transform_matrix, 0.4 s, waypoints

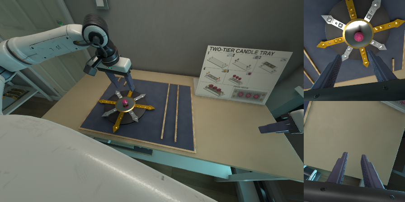R 437 -291 177, 32 -4 -95, 36 -92 16, 35. L 431 301 166, 22 3 -97, -10 99 1, 69. Base. Head 23 50. Camera 140 30 509, 59 25 -77, 39 -92 0
right matrix: 0.877 0.361 0.316 0.437 0.393 -0.919 -0.041 -0.291 0.275 0.160 -0.948 0.177; gripper: 0.035
left matrix: -0.969 -0.102 0.224 0.431 -0.098 0.995 0.032 0.301 -0.226 0.010 -0.974 0.166; gripper: 0.069
base: 0.000 0.000 0.000
head: 0.404 0.881

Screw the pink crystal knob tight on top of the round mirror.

right matrix: 0.877 0.362 0.316 0.437 0.393 -0.919 -0.041 -0.291 0.275 0.160 -0.948 0.177
left matrix: -0.869 -0.393 0.300 0.437 -0.400 0.915 0.039 0.291 -0.290 -0.086 -0.953 0.175
